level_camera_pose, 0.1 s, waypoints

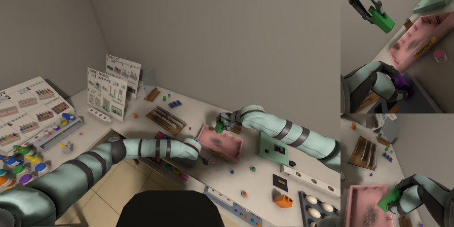R 269 489 364, 0 100 0, -18 0 98, 27, tips 13 18 104, 20 58 106, 6 58 105. L 129 610 288, -1 100 0, -43 0 -90, 29, tips 13 -17 104, 21 -58 105, 6 -59 105. Base. Head 0 45. Camera 671, 0 74 68, 100 0 0
R567622341500600500482500598027t500500500i500500500m500500500 L532652322499600500457500410029t500500500i500500500m500500500 B500500500 E500500

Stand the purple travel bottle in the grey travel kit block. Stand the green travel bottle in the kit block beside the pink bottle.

R567622341500600500483500599013t501514497i499493498m500493498 L532652322499600500457500410037t500505500i500494500m500494500 E502500
